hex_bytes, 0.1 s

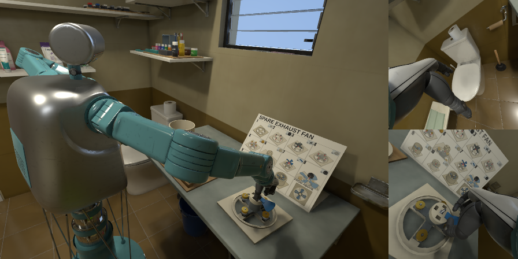R 278 534 563, -4 100 1, 85 3 53, 12, tips 17 28 107, 18 65 108, 6 44 64. L -540 470 1222, 0 100 0, -28 0 -96, 96, tips 15 12 123, 21 -106 124, 4 -106 125. Base. Camera 627, 2 42 91, 100 -4 0

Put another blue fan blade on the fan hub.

8B17C47778047FC766D9D800800800800800800800807816800800800800800800000800800800800800800800800800800800800
